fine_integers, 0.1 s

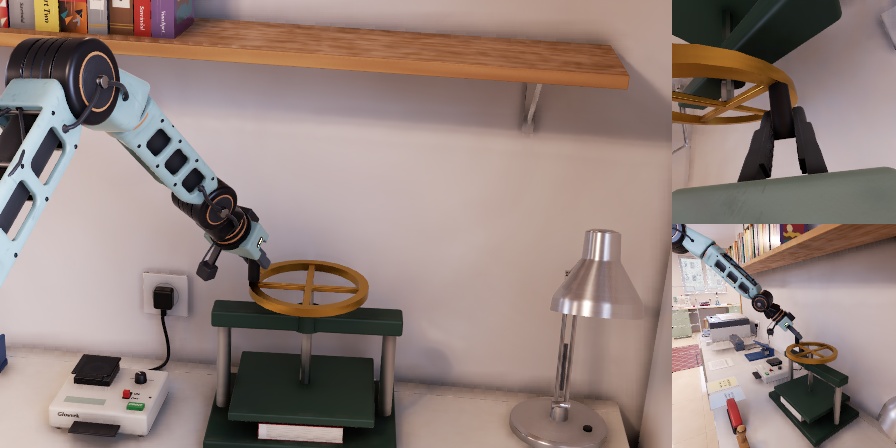R 789 -252 1024, 63 -29 -72, 41 91 0, 19. Camera -917 -515 1767, 93 8 -36, 10 -99 5
78891,-25166,102405,4984,23283,-2024,1866

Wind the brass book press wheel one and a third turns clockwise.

78944,-25069,102647,4960,23299,-2037,3178
